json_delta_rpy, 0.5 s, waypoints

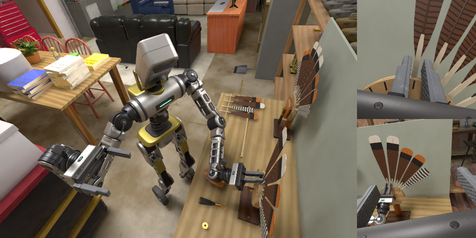R 367 -360 588, 83 55 -7, 56 -82 11, 110. L 623 60 309, 80 40 46, 44 -90 0, 16. Base. Camera 686 -357 1015, -57 42 -71, 67 73 -10

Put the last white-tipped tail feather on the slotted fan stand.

{"right": {"position": {"x": -0.2, "y": 0.0, "z": 0.1}}, "left": {"position": {"x": -11.0, "y": -5.6, "z": 0.2}, "rotation": {"roll": 0.0, "pitch": 0.1, "yaw": 0.1}, "grip": 0.12}}
